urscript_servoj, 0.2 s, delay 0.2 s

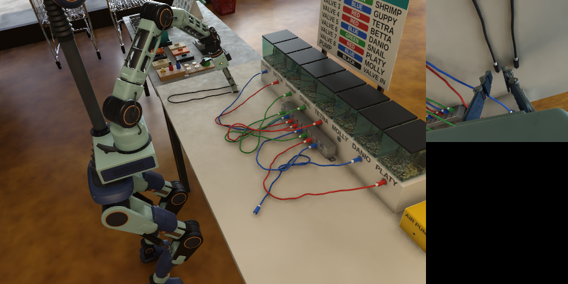R joints -32 38 6 91 -28 41 67, 563 300 51, 33 -7 -94, 19 98 0, 30. Torso joints 273. Base. Camera 72 -1128 929, 19 75 -63, 94 -32 -10
servoj([-0.5561, 0.6713, 0.1011, 1.5830, -0.4960, 0.7120, 1.1693])
rq_move(200)
set_torso([0.273])
set_base([0.000, 0.000, 0.0000])

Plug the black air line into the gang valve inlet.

servoj([-0.5561, 0.6788, 0.0995, 1.5855, -0.4971, 0.7009, 1.1704])
